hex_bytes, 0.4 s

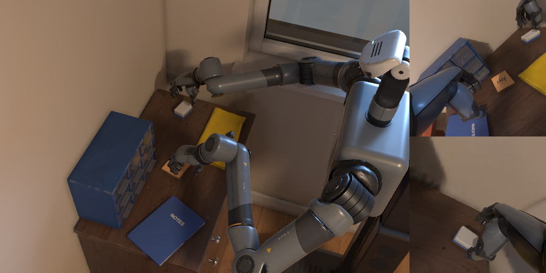R -41 1305 1299, 0 100 0, -82 0 58, 68, tips 17 5 123, 27 89 124, 6 89 125, -16 89 121. L -18 1252 930, -3 100 2, 89 3 -45, 39, tips 17 -19 123, 26 -74 125, 6 -74 124, -15 -74 121. Camera 2187, 2 76 65, 100 -3 0

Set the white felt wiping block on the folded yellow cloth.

8028039778008008014B2800800800800800800800800800800800800802800800800800801980800800800800800800800800800800800800
